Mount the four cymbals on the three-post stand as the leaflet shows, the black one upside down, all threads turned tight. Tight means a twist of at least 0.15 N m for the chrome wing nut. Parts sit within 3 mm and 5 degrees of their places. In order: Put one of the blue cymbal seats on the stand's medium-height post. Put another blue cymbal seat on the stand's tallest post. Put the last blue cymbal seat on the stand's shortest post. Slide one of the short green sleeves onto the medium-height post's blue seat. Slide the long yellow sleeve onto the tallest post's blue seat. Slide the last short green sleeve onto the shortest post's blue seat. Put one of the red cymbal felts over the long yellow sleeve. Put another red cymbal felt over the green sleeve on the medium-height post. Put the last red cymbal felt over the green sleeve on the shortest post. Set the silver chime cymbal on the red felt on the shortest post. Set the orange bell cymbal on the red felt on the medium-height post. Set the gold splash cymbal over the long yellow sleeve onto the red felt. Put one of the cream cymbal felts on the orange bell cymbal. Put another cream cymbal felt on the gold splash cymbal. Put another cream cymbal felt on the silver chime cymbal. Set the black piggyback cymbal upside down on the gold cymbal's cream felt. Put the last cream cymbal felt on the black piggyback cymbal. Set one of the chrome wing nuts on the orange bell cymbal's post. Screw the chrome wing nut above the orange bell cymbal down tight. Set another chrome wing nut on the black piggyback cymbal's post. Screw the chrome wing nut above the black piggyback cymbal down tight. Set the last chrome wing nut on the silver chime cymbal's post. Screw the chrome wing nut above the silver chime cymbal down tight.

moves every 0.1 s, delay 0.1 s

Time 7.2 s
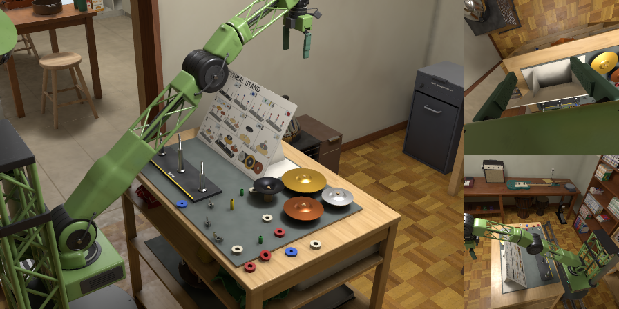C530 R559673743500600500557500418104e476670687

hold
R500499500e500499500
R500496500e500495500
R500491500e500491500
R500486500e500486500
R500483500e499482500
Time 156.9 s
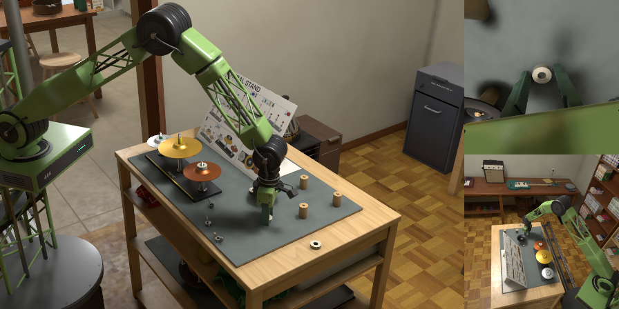C530 R527761597500600500473500404043e452614623

hold
hold
hold
hold
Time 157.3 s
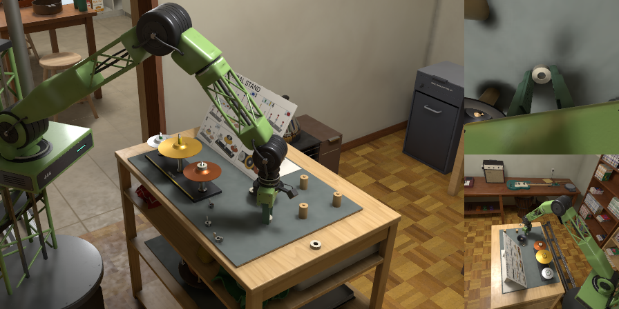C530 R527761597500600500473500404030e452614623

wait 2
R500491501
R497480503
R488469511
R479463519
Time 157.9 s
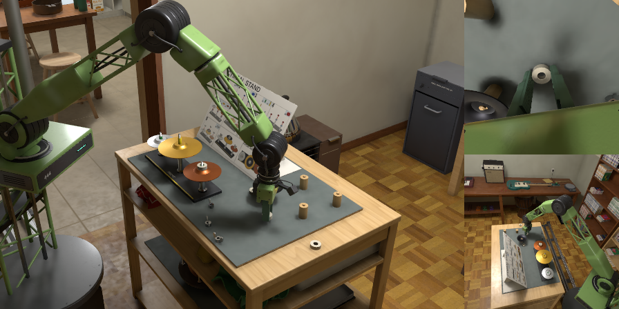C530 R526755598500600500473500404030e448608626

R469464528
R463469533
R460474537
R459477538
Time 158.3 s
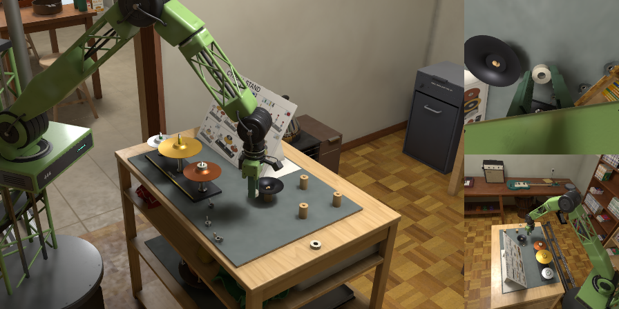C530 R512740610501600500473500404030e435590636

R458478538
R458478539
R458478539
R459478538
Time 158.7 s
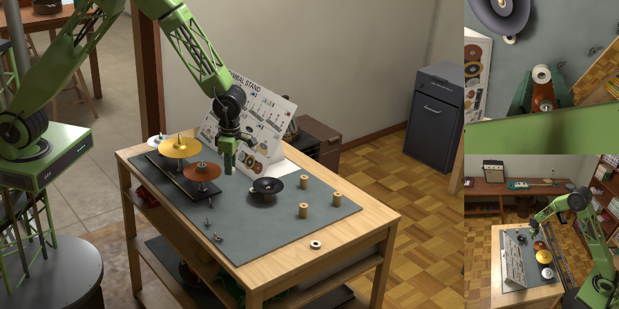C530 R494731627501600499473500404030e421575647

R458478538
R458480539
R458481539
R458481539
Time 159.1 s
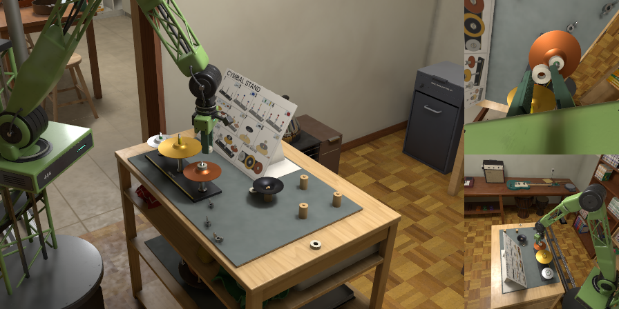C530 R475721644501600499473500404030e405563657

R459484537
R463490534
R473497526
R483501516
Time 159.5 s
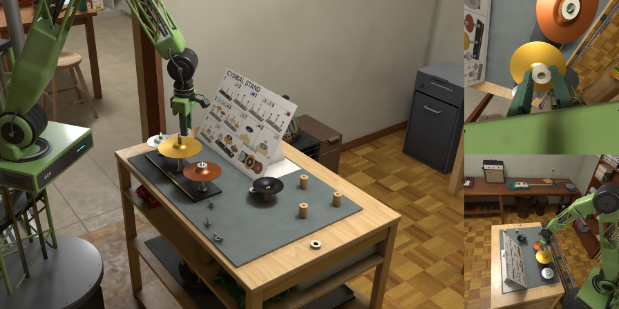C530 R458716660501600499473500404030e392556666

R492502507
hold
R500500501
hold
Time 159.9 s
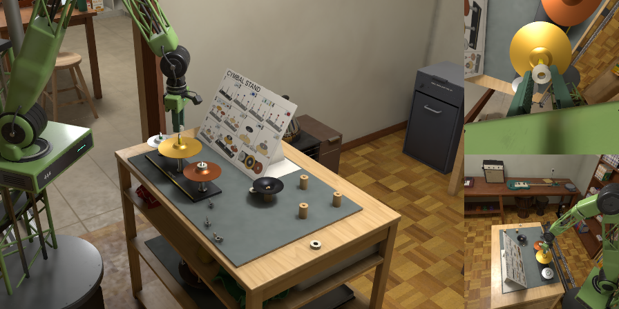C530 R455716663500600500473500404030e391556667

hold
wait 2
R500507500
R500514501
R500516501
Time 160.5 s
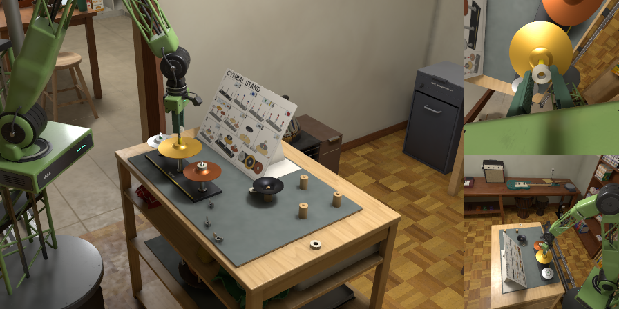C530 R455719663500600500473500404030e394557667

R500514500
R500512500
R500508500
R500503500
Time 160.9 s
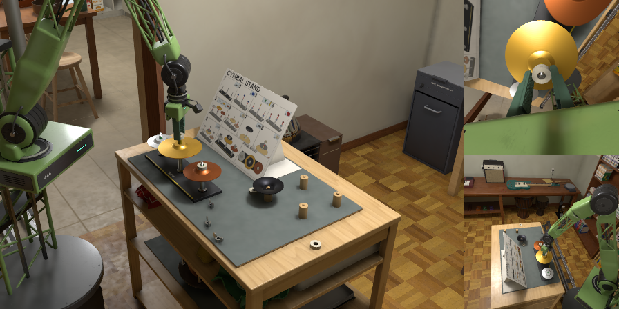C530 R455724663500600500473500404030e398559666

hold
R500501500
hold
hold
R500504500
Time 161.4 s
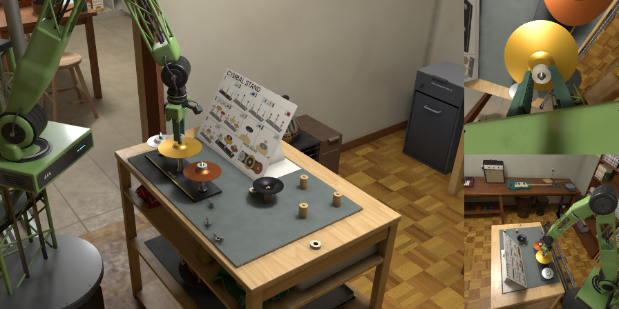C530 R455725663500600500473500404030e399560666

R500508500
R500510500
R500509500
R500506500
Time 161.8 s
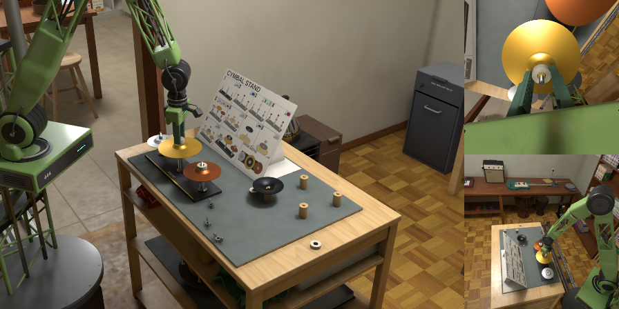C530 R455728663500600500473500404030e403562666

R500503500500500500510
R500501500500500500509
hold
hold
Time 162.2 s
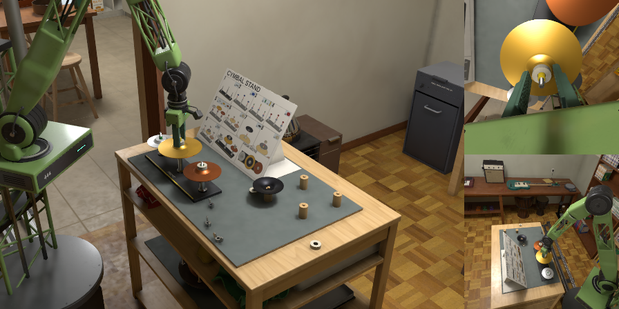C530 R455729663500600500473500404039e404562666

hold
hold
R500489500
R501477499500500500504
R505468494
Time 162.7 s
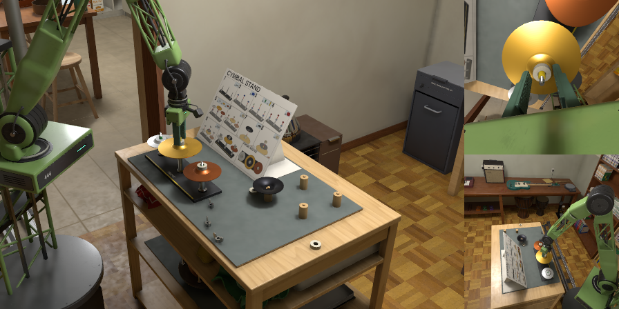C530 R455726663500600500473500404039e402561666

R514468487
R528485475
R541507464
R547519459
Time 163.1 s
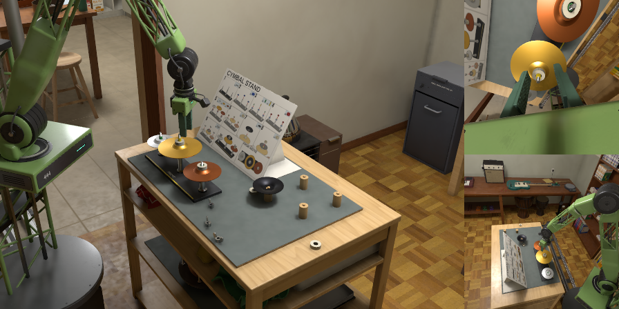C530 R467718653500600500473500404043e400560661

R545518459
R545518459
R546520458
R545519459
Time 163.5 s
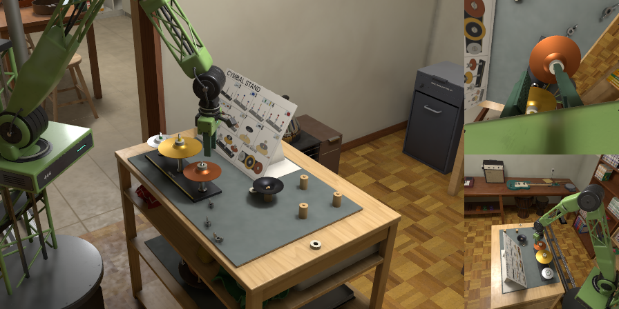C530 R487726634499600500473500404043e417572650

R546519459
R546520459
R546519459
R546519459
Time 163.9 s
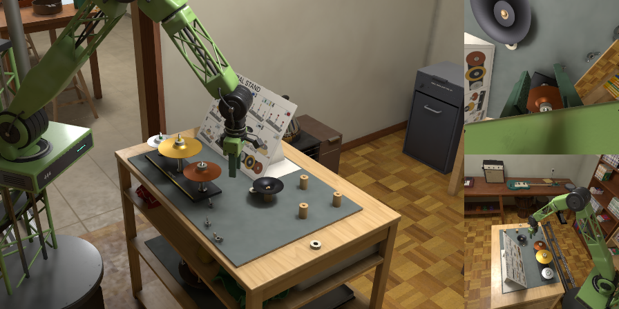C530 R507734616499600500473500404043e432586638

R546519459
R546520459
R546519459
R546519459
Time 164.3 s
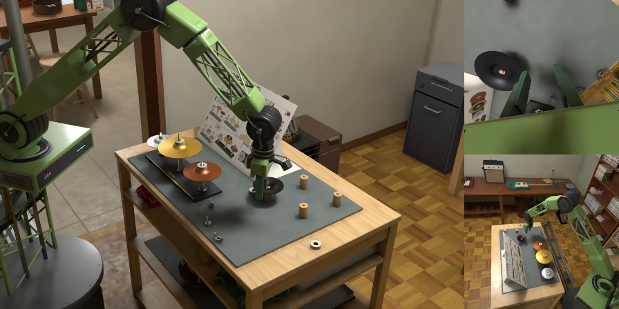C530 R527742598499600500473500404043e445603627

R545520459
R546520460
R546519460
R544518461
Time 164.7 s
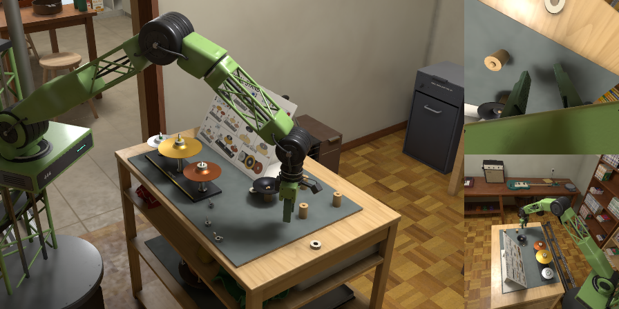C530 R547750580499600500473500404043e457625616

R540517464
R531513474
R520509483
R510504492
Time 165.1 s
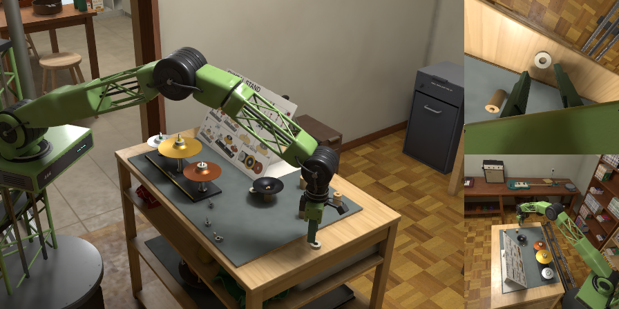C530 R561756569499600500473500404043e465644609

R504502497
hold
hold
hold
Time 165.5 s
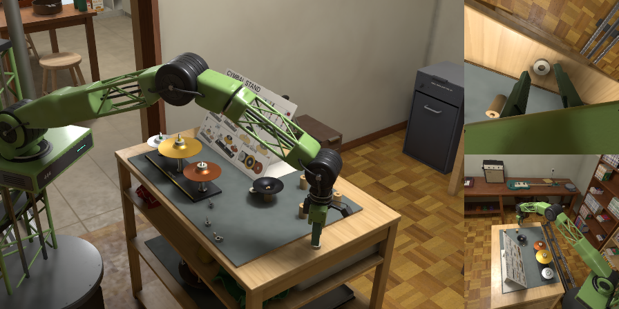C530 R562756568500600500473500404043e465645609

R500500500
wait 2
R500507500
R500514500
R500517500
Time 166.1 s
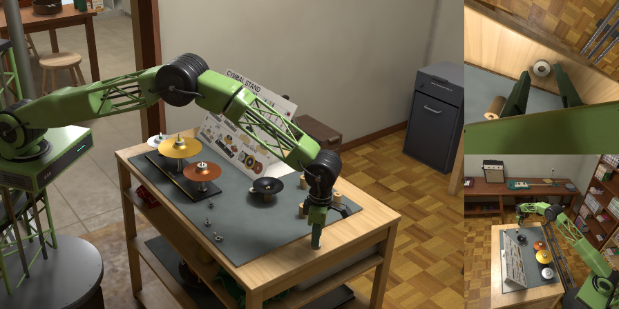C530 R562760568500600500473500404043e466647609

R500513500
R500508500
R500503500
R500500500
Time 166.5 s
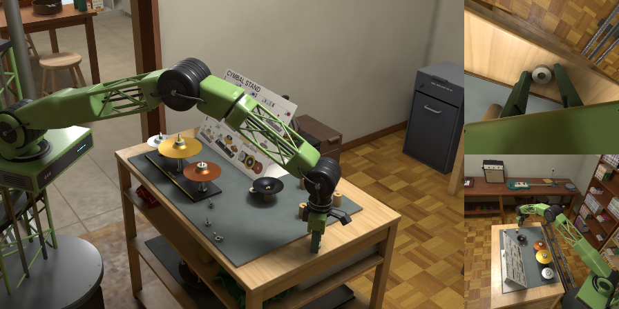C530 R562763568500600500473500404043e466649608

R500500500500500500479
hold
R500500500
hold
hold
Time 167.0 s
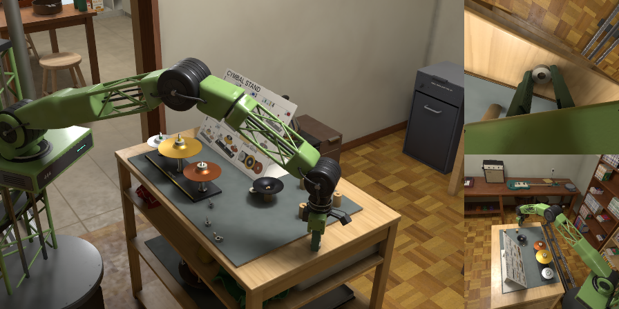C530 R562763568500600500473500404031e467649608

hold
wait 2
R500489500
R500476500
R500461500
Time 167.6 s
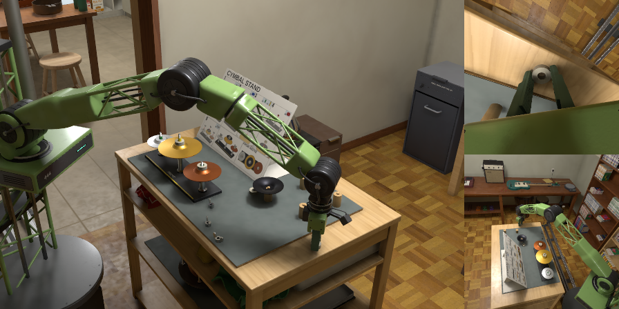C530 R562760568500600500473500404030e465646609

R500456500
R500460500
R500473500
R500488500
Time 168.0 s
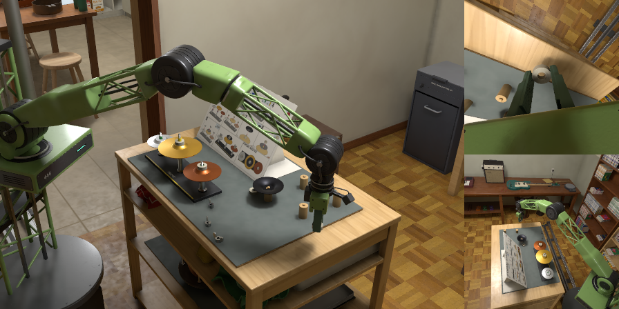C530 R562744568500600500473500404030e463639610

hold
hold
hold
B499501500
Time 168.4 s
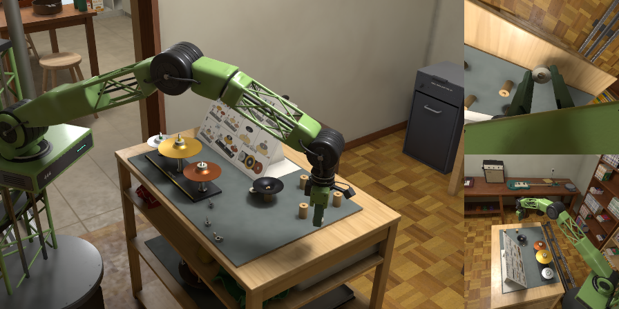C530 R562741568500600500473500404030e462638610

B493505501
B482513502
B470522502
B460529503
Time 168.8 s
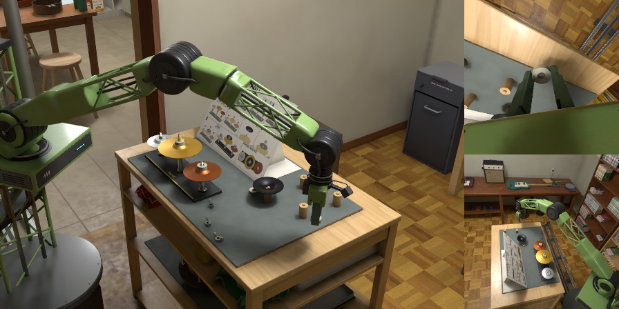C530 R559741574500600500473500404030e457638618

B456532503
B456532503
B461529503
R500500500 B470523502
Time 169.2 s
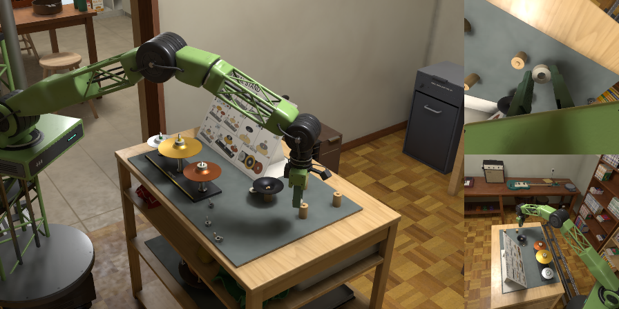C530 R546741596500600500474500403030e445638639

B481514501
hold
hold
hold
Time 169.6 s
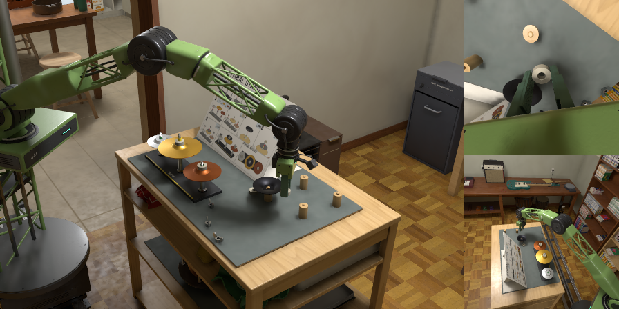C530 R542741604500600500475500403030e441638645

hold
hold
hold
R492497506
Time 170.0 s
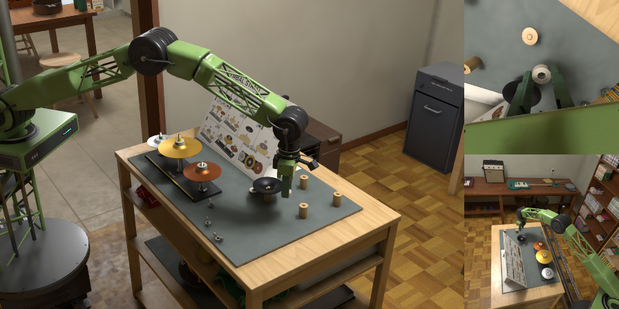C530 R542741603500600500475500403030e441638644

R483494514
R471489525
R462488532
R456484537
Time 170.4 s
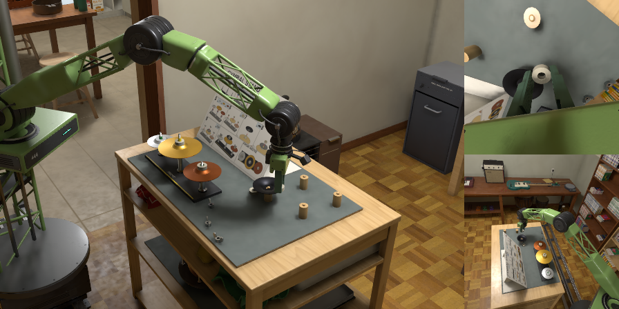C530 R532738612500600500475500403030e434621650

R454484539
R454485540
R453484539
R453484539
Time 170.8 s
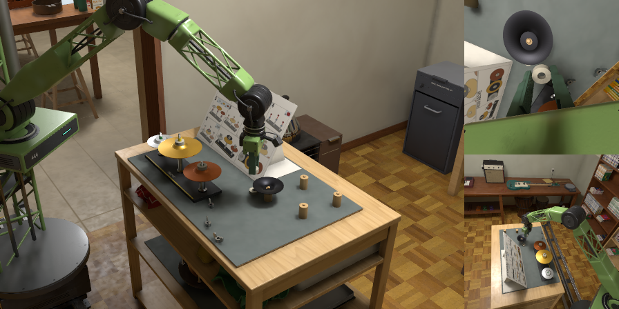C530 R512732628501600499475500403030e420599661

R453484540
R453485540
R453484539501501501500
R454484540
